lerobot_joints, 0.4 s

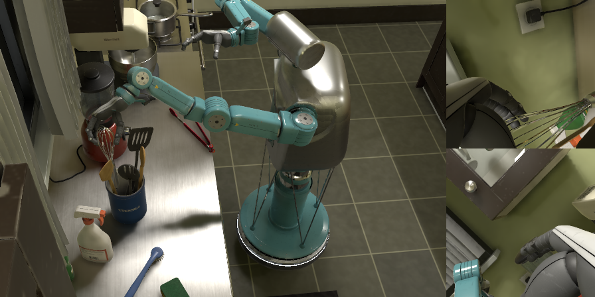R joints 121 25 -74 132 -149 80 -6, 431 63 435, 38 93 0, 92 -38 4, 96, tips 15 -12 123, 21 106 124, 4 106 125. L joints 107 5 -13 29 -31 -82 -37, 702 418 354, -4 87 -49, -99 2 13, 45, tips 16 -14 124, 22 -73 125, 4 -74 125. Torso joints 273. Camera 371 1500 1592, -2 -65 -76, -100 -2 4
{"right_j1.pos": 121.2, "right_j2.pos": 25.3, "right_j3.pos": -73.7, "right_j4.pos": 131.5, "right_j5.pos": -148.5, "right_j6.pos": 79.8, "right_j7.pos": -6.4, "right_grip.pos": 100, "right_thumb_x.pos": 15.0, "right_thumb_y.pos": -12.0, "right_thumb_z.pos": 123.1, "right_index_x.pos": 21.2, "right_index_y.pos": 105.6, "right_index_z.pos": 124.3, "right_middle_x.pos": 4.0, "right_middle_y.pos": 106.3, "right_middle_z.pos": 125.3, "left_j1.pos": 107.2, "left_j2.pos": 5.0, "left_j3.pos": -12.5, "left_j4.pos": 29.2, "left_j5.pos": -30.5, "left_j6.pos": -81.5, "left_j7.pos": -37.2, "left_grip.pos": 47, "left_thumb_x.pos": 16.2, "left_thumb_y.pos": -13.8, "left_thumb_z.pos": 124.4, "left_index_x.pos": 21.7, "left_index_y.pos": -73.2, "left_index_z.pos": 125.1, "left_middle_x.pos": 4.1, "left_middle_y.pos": -74.0, "left_middle_z.pos": 125.3, "t1.pos": 272.8}

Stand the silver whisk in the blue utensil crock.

{"right_j1.pos": 121.2, "right_j2.pos": 25.3, "right_j3.pos": -73.6, "right_j4.pos": 131.6, "right_j5.pos": -148.5, "right_j6.pos": 79.8, "right_j7.pos": -6.4, "right_grip.pos": 100, "right_thumb_x.pos": 15.0, "right_thumb_y.pos": -12.0, "right_thumb_z.pos": 123.1, "right_index_x.pos": 21.2, "right_index_y.pos": 105.6, "right_index_z.pos": 124.3, "right_middle_x.pos": 4.0, "right_middle_y.pos": 106.3, "right_middle_z.pos": 125.3, "left_j1.pos": 102.1, "left_j2.pos": 5.2, "left_j3.pos": -12.7, "left_j4.pos": 27.4, "left_j5.pos": -30.8, "left_j6.pos": -80.0, "left_j7.pos": -34.2, "left_grip.pos": 31, "left_thumb_x.pos": 18.7, "left_thumb_y.pos": -53.8, "left_thumb_z.pos": 112.4, "left_index_x.pos": 19.8, "left_index_y.pos": -49.9, "left_index_z.pos": 118.7, "left_middle_x.pos": 4.9, "left_middle_y.pos": -57.8, "left_middle_z.pos": 120.1, "t1.pos": 272.8}
